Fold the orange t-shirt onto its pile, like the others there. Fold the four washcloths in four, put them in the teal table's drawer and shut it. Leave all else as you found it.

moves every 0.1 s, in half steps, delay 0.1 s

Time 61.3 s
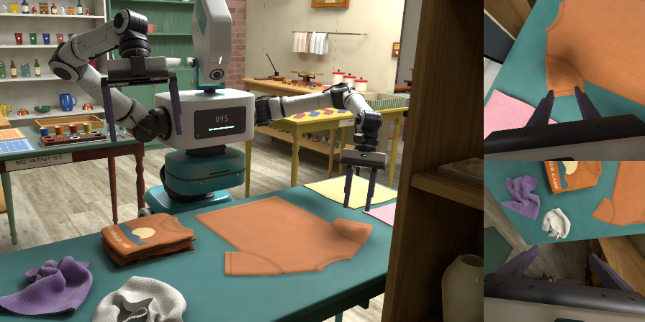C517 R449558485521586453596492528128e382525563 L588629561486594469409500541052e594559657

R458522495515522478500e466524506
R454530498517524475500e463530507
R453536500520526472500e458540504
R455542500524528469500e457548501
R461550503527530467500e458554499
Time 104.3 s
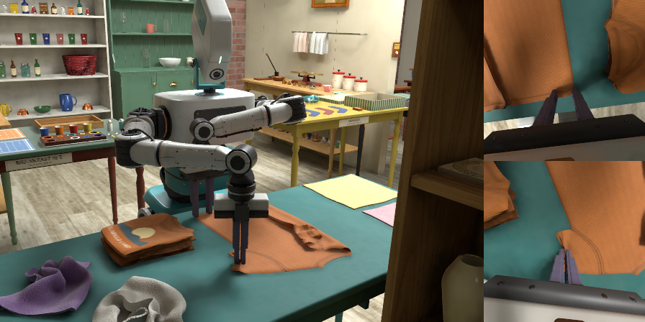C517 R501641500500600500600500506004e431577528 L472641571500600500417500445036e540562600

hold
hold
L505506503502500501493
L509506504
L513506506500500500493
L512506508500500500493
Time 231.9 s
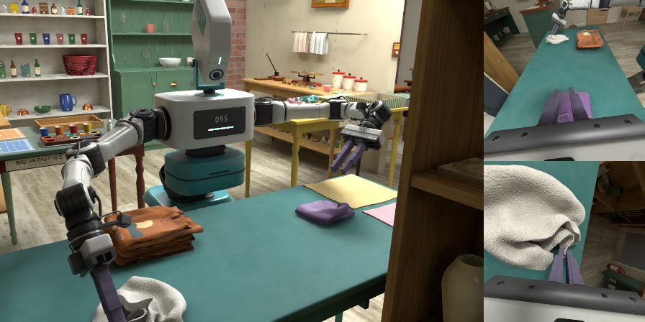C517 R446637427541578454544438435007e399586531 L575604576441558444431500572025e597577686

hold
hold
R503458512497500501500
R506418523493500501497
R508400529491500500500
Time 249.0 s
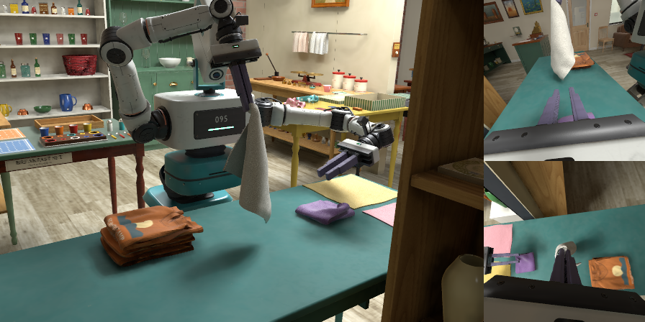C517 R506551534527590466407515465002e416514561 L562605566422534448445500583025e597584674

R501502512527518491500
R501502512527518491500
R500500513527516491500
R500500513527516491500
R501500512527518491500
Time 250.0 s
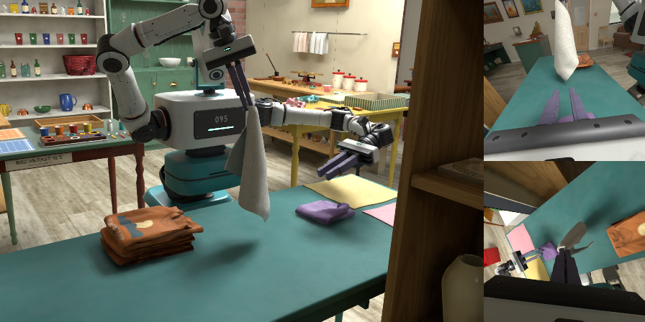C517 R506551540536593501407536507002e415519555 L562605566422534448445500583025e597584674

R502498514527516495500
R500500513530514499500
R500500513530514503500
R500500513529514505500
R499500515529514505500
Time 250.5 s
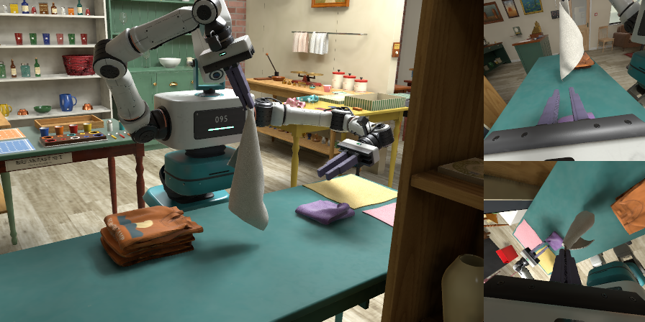C517 R506551543540589520411533530002e414522551 L562605566422534448445500583025e597584674

R499500515529512505500
R500502513530512506500
R502500514530512506500
R499500515530514506500
R499500515529514505500
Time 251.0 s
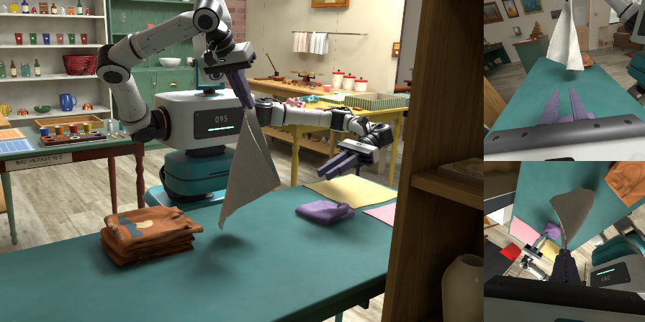C517 R506551547538584539414517548002e417525548 L562605566422534448445500583025e597584674

R502500514529512505500
R503500512529512505500e499508493
R501500507518508504500e497504496
L500500500
hold
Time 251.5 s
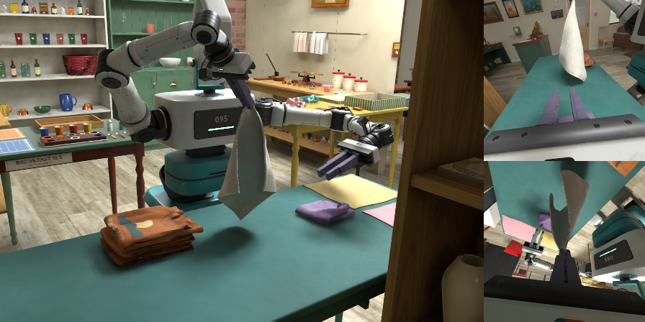C517 R506551551540574554419500559002e417528546 L562605566422534448445500583025e597584674

hold
hold
hold
hold
hold
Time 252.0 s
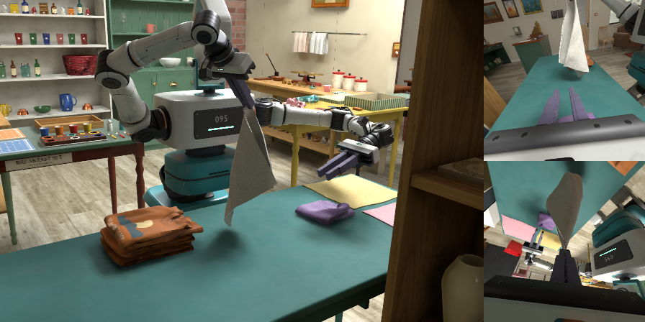C517 R506551551539574554419500559002e417528546 L562605566422534448445500583025e597584674

hold
hold
hold
hold
hold
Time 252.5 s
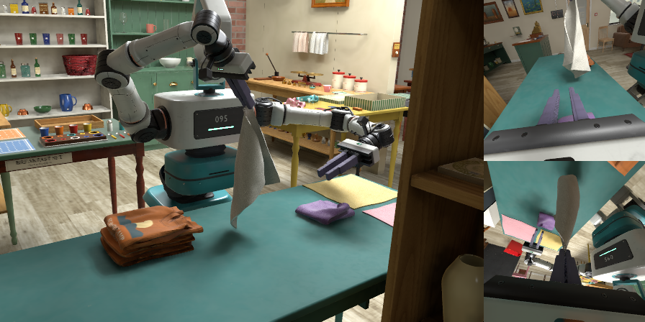C517 R506551551539574554419500559002e417528546 L562605566422534448445500583025e597584674

hold
hold
hold
hold
hold
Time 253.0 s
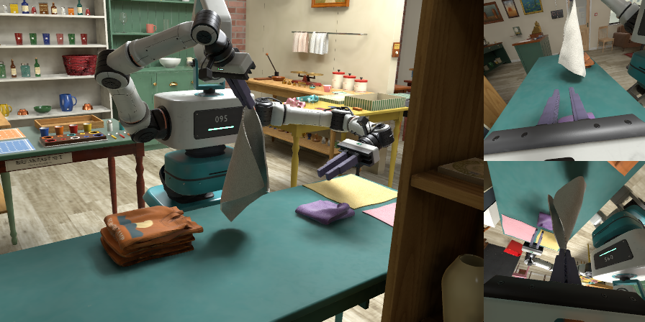C517 R506551551539575554419500559002e417528546 L562605566422534448445500583025e597584674

hold
hold
hold
hold
hold
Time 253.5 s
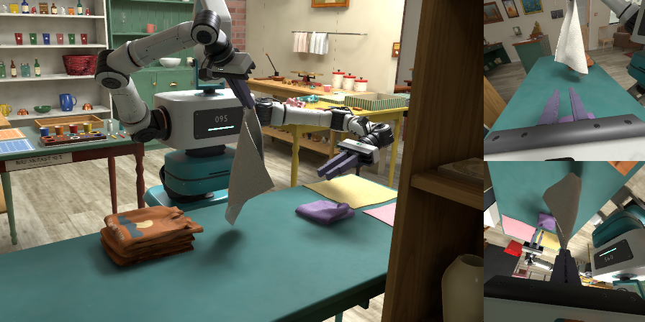C517 R506551551539575554419500559002e417528546 L562605566422534448445500583025e597584674

hold
hold
hold
hold
hold
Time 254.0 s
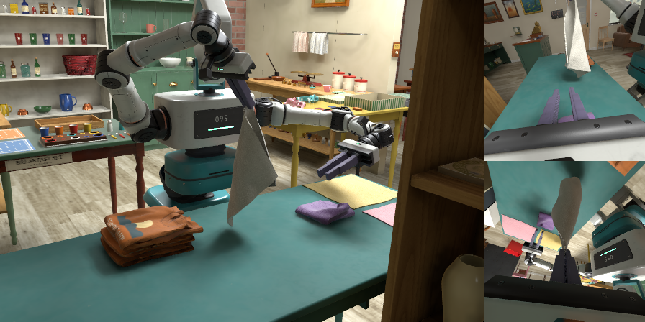C517 R506551551539574554419500559002e417528546 L562605566422534448445500583025e597584674

hold
hold
hold
hold
hold
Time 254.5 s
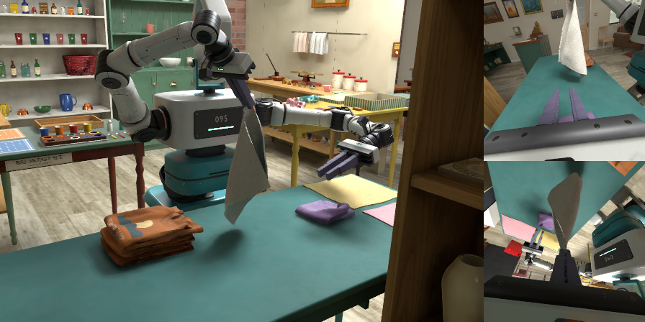C517 R506551551539574554419500559002e417528546 L562605566422534448445500583025e597584674

hold
hold
hold
hold
hold
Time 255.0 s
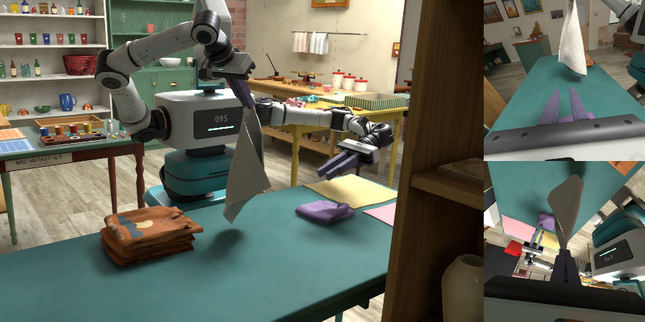C517 R506551551539574554419500559002e417528546 L562605566422534448445500583025e597584674

hold
hold
hold
hold
hold
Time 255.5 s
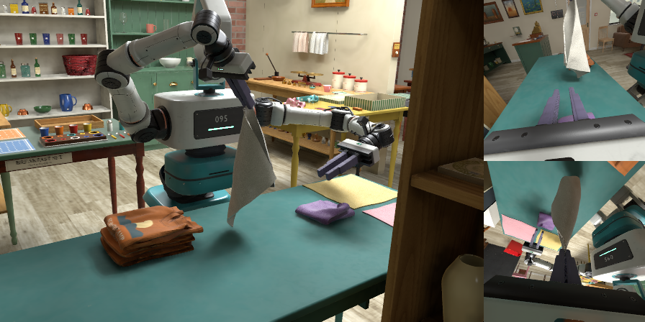C517 R506551551539574554419500559002e417528546 L562605566422534448445500583025e597584674

hold
hold
hold
hold
hold
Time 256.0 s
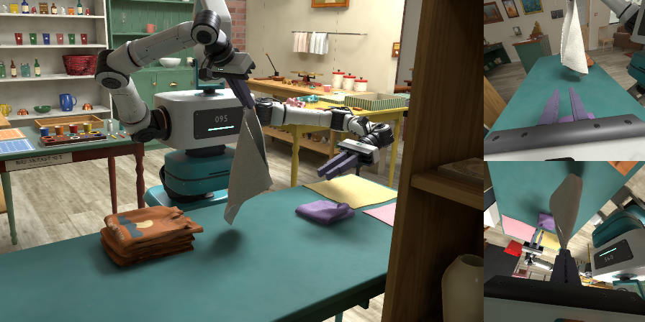C517 R506551551539574554419500559002e417528546 L562605566422534448445500583025e597584674

hold
hold
hold
hold
hold
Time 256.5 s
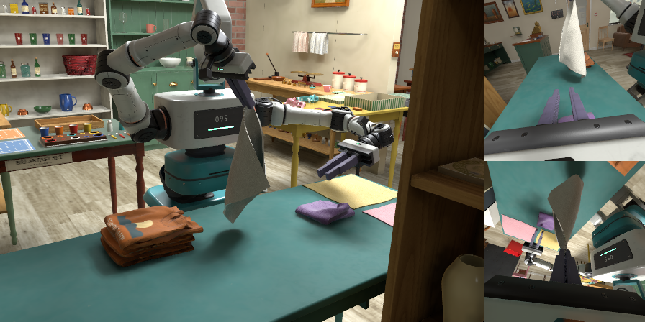C517 R506551551539574554419500559002e417528546 L562605566422534448445500583025e597584674

hold
hold
hold
hold
hold
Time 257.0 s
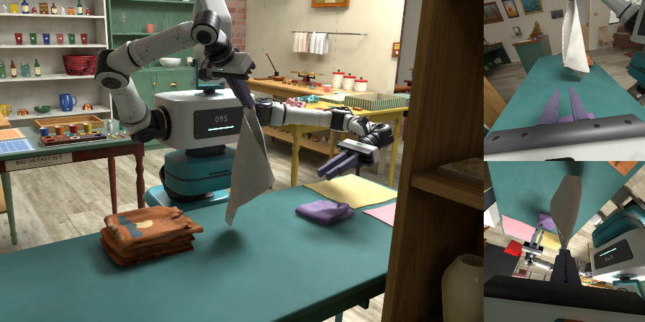C517 R506551551539574554419500559002e417528546 L562605566422534448445500583025e597584674

hold
hold
hold
hold
hold
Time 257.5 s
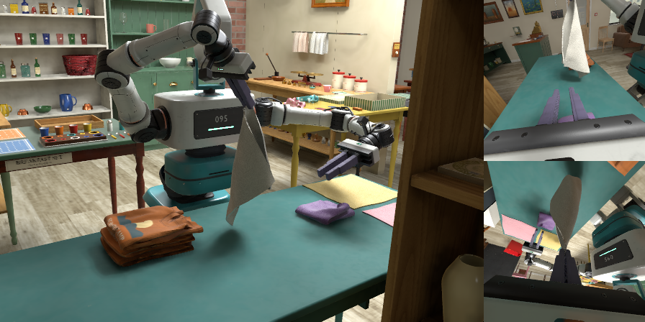C517 R506551551539574554419500559002e417528546 L562605566422534448445500583025e597584674

hold
hold
hold
hold
hold
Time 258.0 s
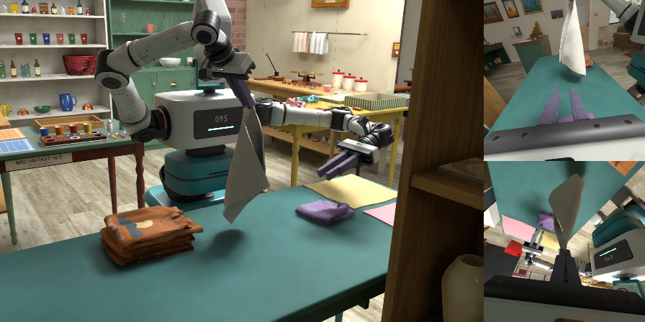C517 R506551551539574554419500559002e417528546 L562605566422534448445500583025e597584674

hold
hold
hold
hold
hold
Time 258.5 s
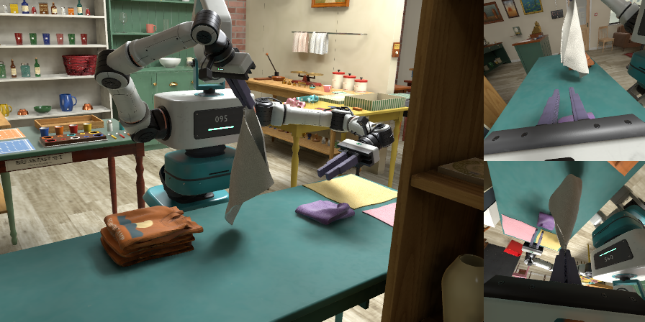C517 R506551551539574554419500559002e417528546 L562605566422534448445500583025e597584674

hold
hold
hold
hold
hold
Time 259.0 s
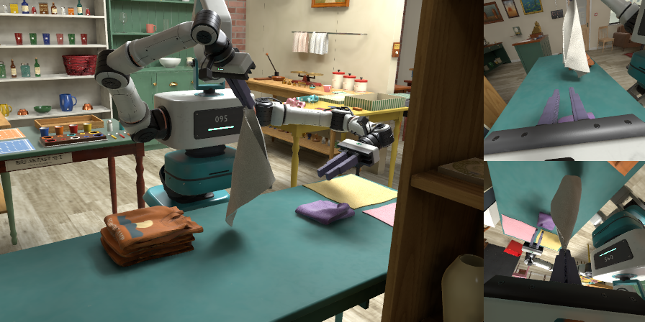C517 R506551551539574554419500559002e417528546 L562605566422534448445500583025e597584674

hold
hold
hold
hold
hold
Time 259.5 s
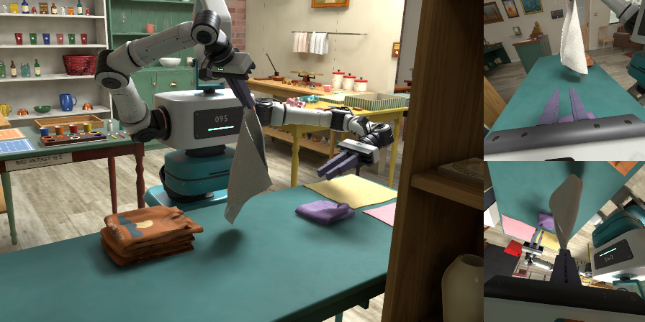C517 R506551551539574554419500559002e417528546 L562605566422534448445500583025e597584674

hold
hold
hold
hold
hold
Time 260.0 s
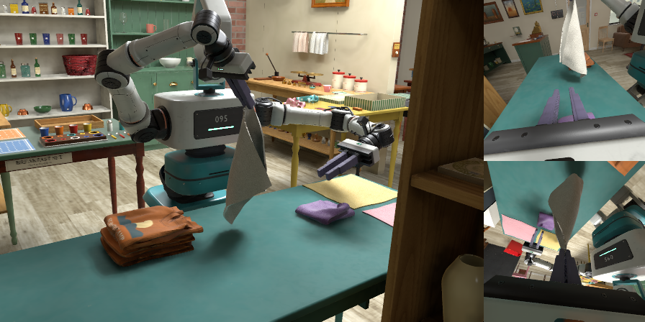C517 R506551551539574554419500559002e417528546 L562605566422534448445500583025e597584674

hold
hold
hold
hold
hold
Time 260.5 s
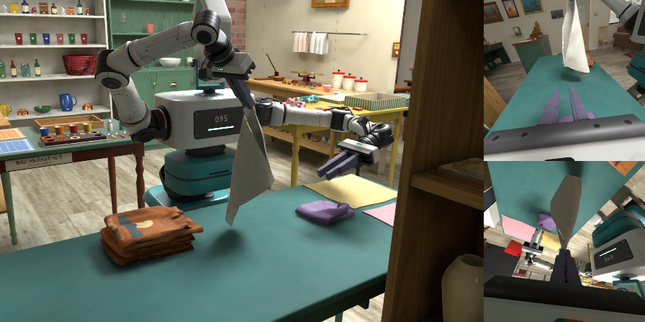C517 R506551551539574554419500559002e417528546 L562605566422534448445500583025e597584674

hold
hold
hold
hold
hold
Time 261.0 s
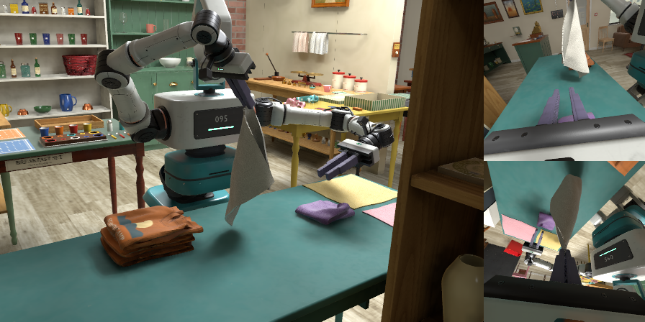C517 R506551551539574554419500559002e417528546 L562605566422534448445500583025e597584674

hold
hold
hold
hold
hold
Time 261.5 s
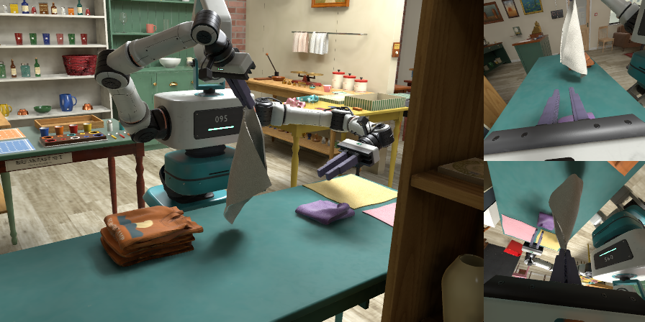C517 R506551551539574554419500559002e417528546 L562605566422534448445500583025e597584674

hold
hold
hold
hold
hold
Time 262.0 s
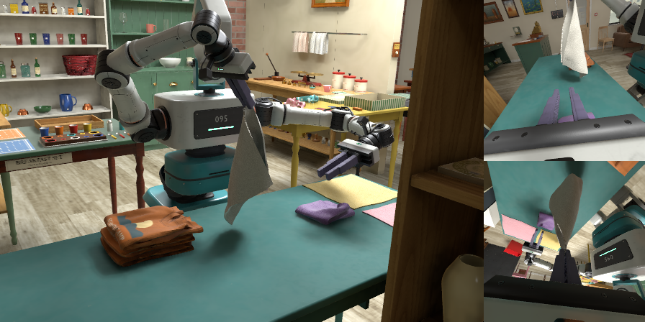C517 R506551551539574554419500559002e417528546 L562605566422534448445500583025e597584674

hold
hold
hold
hold
hold
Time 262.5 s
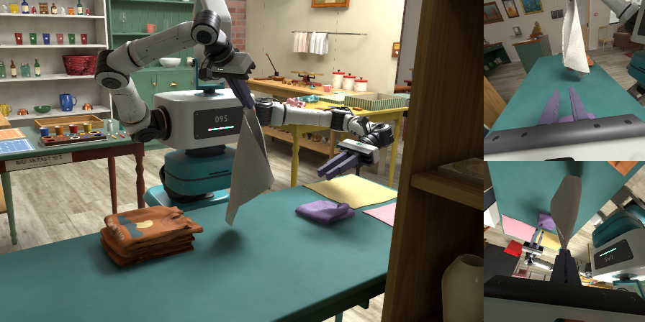C517 R506551551539574554419500559002e417528546 L562605566422534448445500583025e597584674

L476496481495504511494
L451492463488510521500e496520458
L442492454486512524500
L444490455486512524500
L441492456489510523500
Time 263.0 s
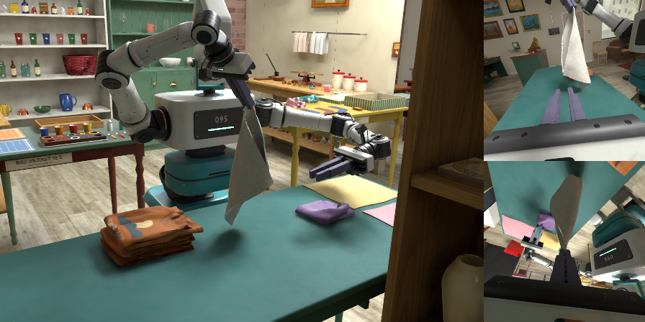C517 R506551551539575554419500559002e417528546 L553603558414518452451500587019e597588666

L441492458490508520500
L437496460492508516500
L435498464494506513500
L430502466495504511500
L432500471495504511500
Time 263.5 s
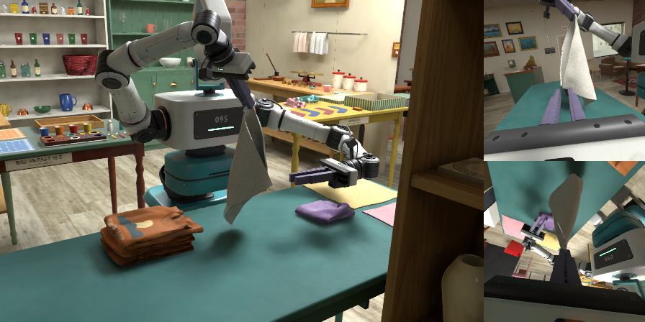C517 R506551551539575554419500559002e417528546 L536602547409501458458500591019e592597651

L458500482e489506477
L487500494e499496493
hold
hold
hold
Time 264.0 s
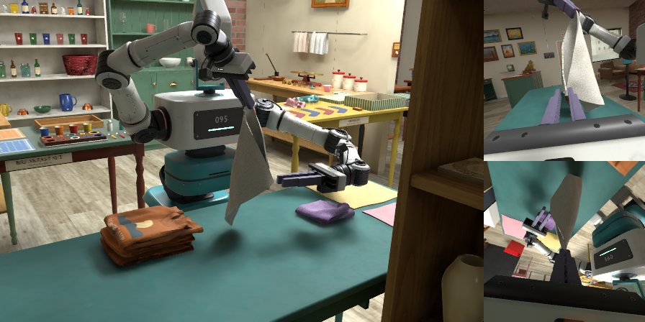C517 R506551551539574554419500559002e417528546 L528602544409496460460500591019e589600646

hold
hold
L493492501
L486484502
L481486497
L479496492
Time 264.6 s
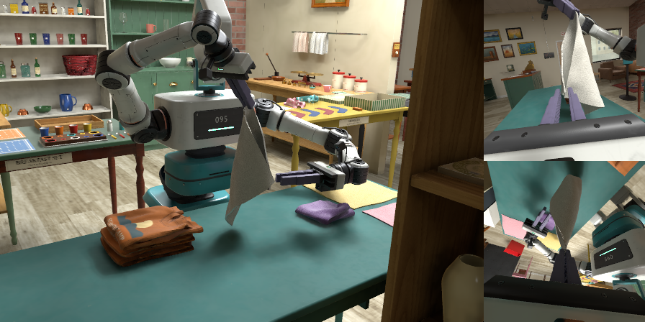C517 R506551551539574554419500559002e417528546 L527600544409496460460500592019e590599646

R500500500 L479500492
L483500494
L489500495
L493500496
L496500498
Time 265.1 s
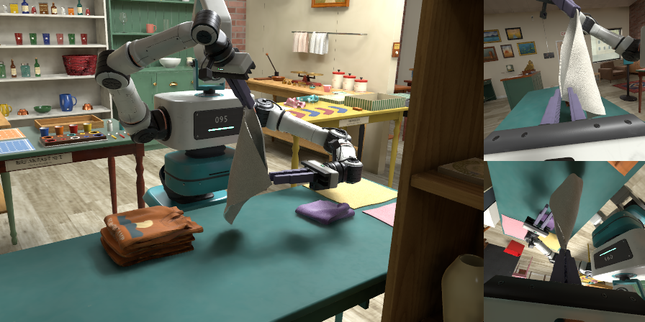C517 R506551551539575554419500559002e417528546 L522599542409497460460500592019e589600644

hold
hold
hold
hold
hold
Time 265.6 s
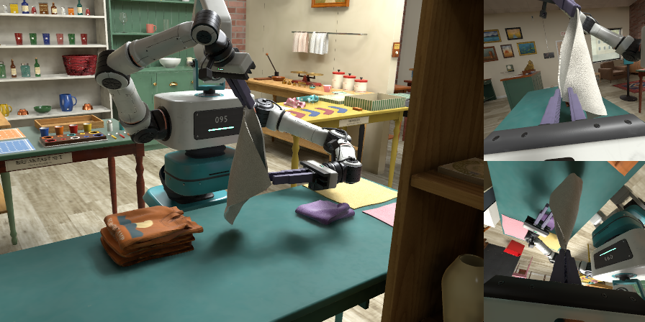C517 R506551551539575554419500559002e417528546 L522599542409497460460500591019e589600644

hold
R500510500 L511508505
R500520500 L521518508
R500526500 L525524508
R500526500 L522526506
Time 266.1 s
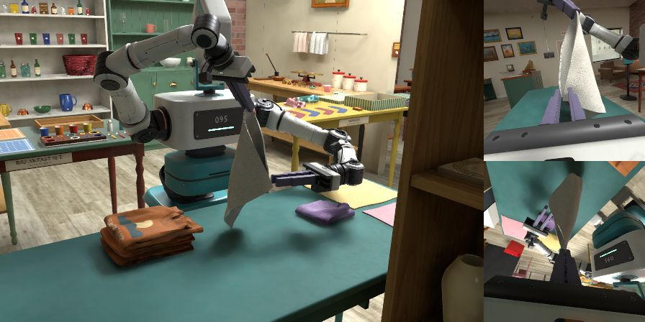C517 R506554551539574554419500559002e416529545 L525602543409497460460500591019e589600645

R500526500 L513528504
R500524500 L504528500
R500520500 L500524500
R500518500 L500518500
R500510500 L500510500
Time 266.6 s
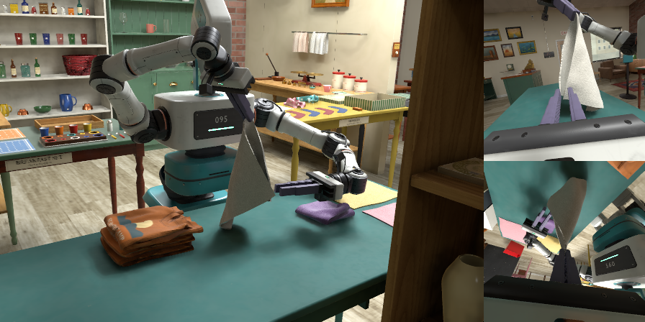C517 R506560551539574554419500559002e414531544 L527609543409496460460500591019e588604645

hold
hold
hold
hold
hold
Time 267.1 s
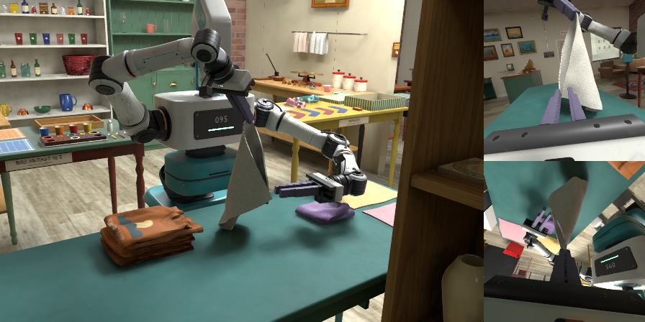C517 R506561551539574554419500559002e413532543 L527610543409497460460500591019e588604645

hold
hold
hold
hold
hold
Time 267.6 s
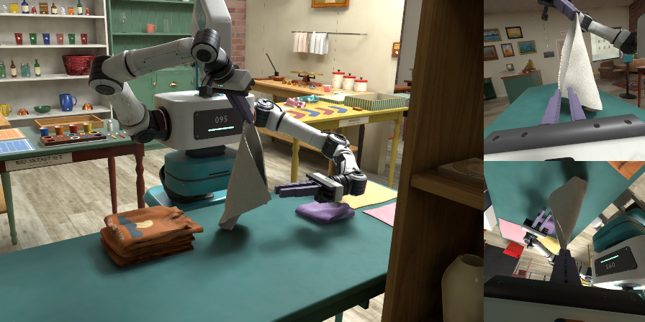C517 R506561551539574554419500559002e413532543 L527610543409497460460500591019e588604645

hold
hold
hold
hold
hold
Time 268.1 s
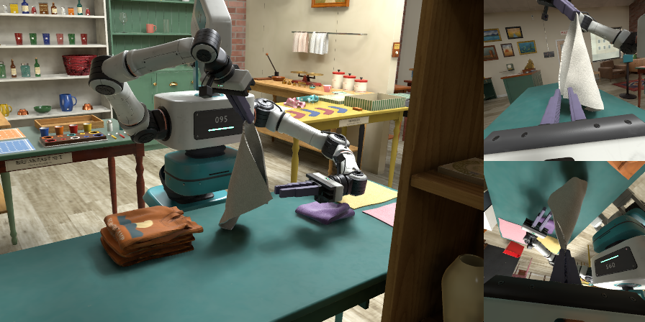C517 R506561551539574554419500559002e413532543 L527610543409497460460500591019e588604645

hold
hold
hold
hold
hold
hold
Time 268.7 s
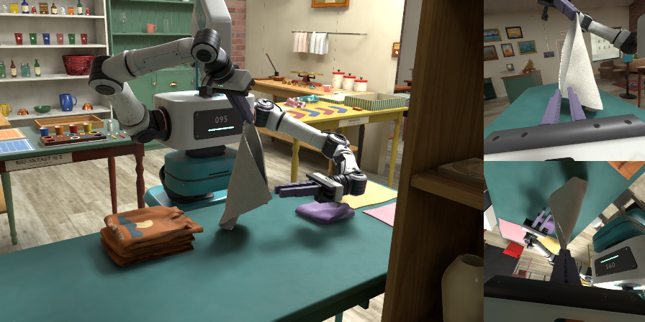C517 R506561551539574554419500559002e413532543 L527610543409497460460500591019e588604645

hold
L502500479500512500500
L501500461500522500500
L492500467500516500500
L485500486
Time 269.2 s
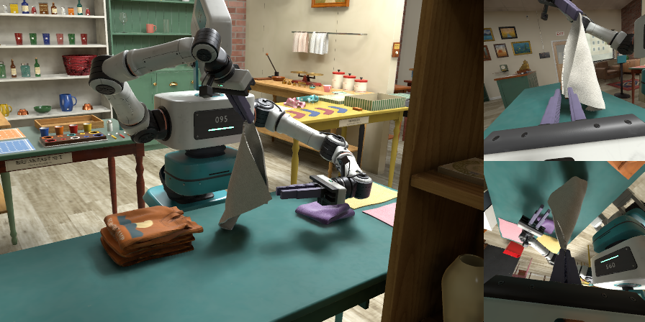C517 R506561551539575554419500559002e413532543 L528610539406496467467500594019e583603636

L490500497
L496500498500500500500
hold
L500500500
hold
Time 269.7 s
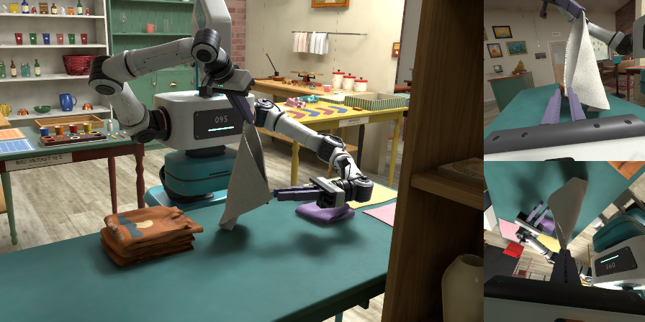C517 R506561551539574554419500559002e413532543 L525610537405496469469500595019e581603632

hold
hold
L490504502
L481506502
L479506498
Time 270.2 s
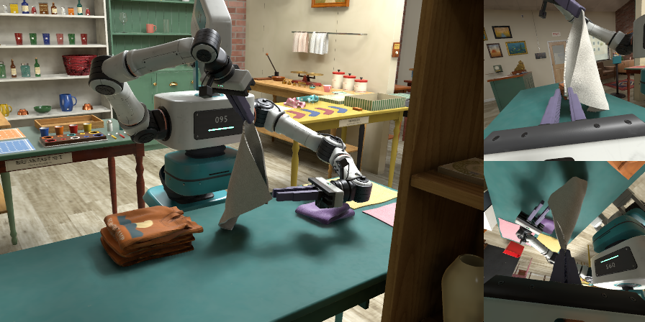C517 R506561551539574554419500559002e413532543 L524610537405496470470500595019e581603632

L480502495
L482500496
L487498496
hold
L498500499
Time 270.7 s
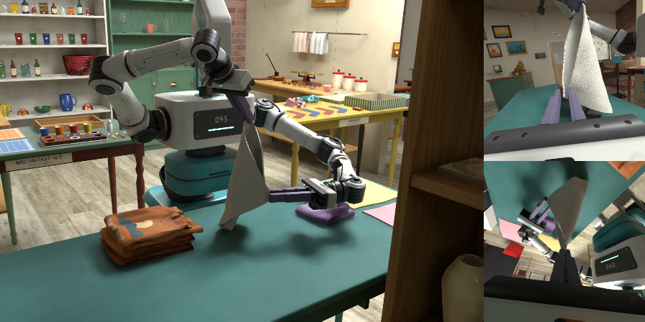C517 R506561551539574554419500559002e413532543 L520611536405496469469500595019e580604632

L500500500
hold
hold
L499500502500500500493
L498500504
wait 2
L500500500500500500496
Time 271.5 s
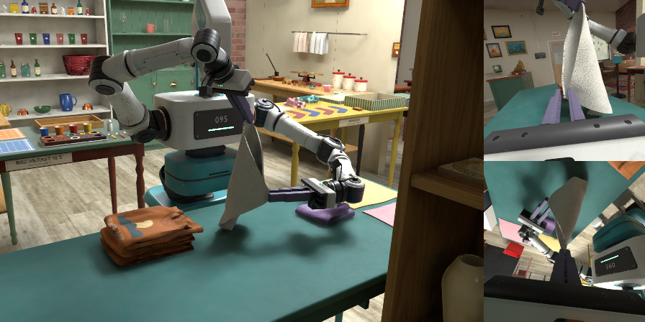C517 R506561551539574554419500559002e413532543 L519611537405496469469500595012e581604632

hold
L500500500500500500497
hold
hold
hold
R498496499490492493500 L504492502502498496500e510484503
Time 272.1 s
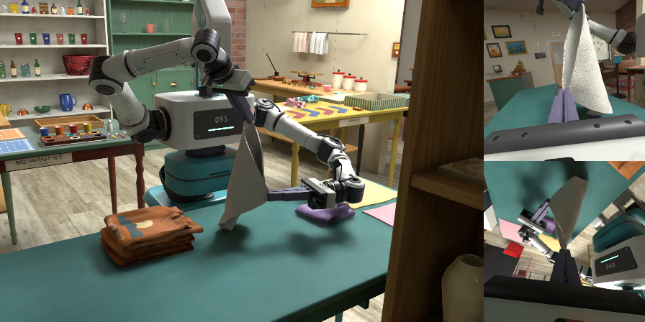C517 R506561551539574554419500559002e413532543 L519611537405496469469500595003e581604632

R495490497478484487500 L505484503502498492500
R493488496474480485500 L506480505502496492500
R494490495473480487500 L506480505502496492500
R495490496474478485500 L507480504504496493500
R495490496474478485500 L507478504504496493500
